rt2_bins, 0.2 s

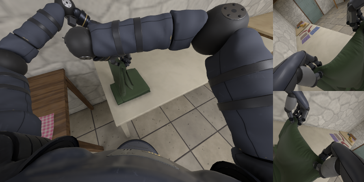R 467 138 1105, 19 -7 -98, 92 -33 21, 0, tips 21 45 122, 15 61 126, 4 56 124, -13 52 122, -27 53 109. L 622 249 1104, 6 -13 -99, -40 91 -14, 0, tips 18 -45 121, 26 -61 126, 4 -56 124, -13 -52 122, -27 -54 109. Base. Head 8 55. Camera 122 11 1393, 57 8 -82, 14 -99 0

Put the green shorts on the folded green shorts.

0 127 133 126 129 134 130 255 128 128 128 128 128 128 128 128 128 128 128 128 128 128 128 126 133 126 131 129 126 255 128 128 128 128 128 128 128 128 128 128 128 128 128 128 128 128 128 128 128 128
